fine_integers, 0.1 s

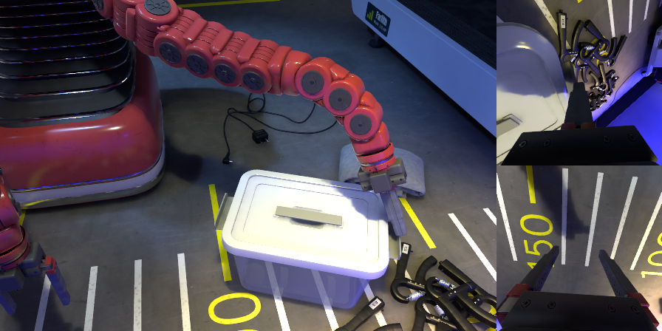R 631 6 158, 0 0 -100, 0 100 0, 80. L 609 688 182, 49 28 -83, 35 81 48, 0. Camera 1093 297 831, -74 13 -66, 18 98 0
63102,592,15838,9,-31400,31,8000,60852,68834,18193,6483,25724,5688,0

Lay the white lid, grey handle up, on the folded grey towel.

63098,590,15833,8,-31409,16,8000,60903,68946,19094,6398,25749,5817,3300
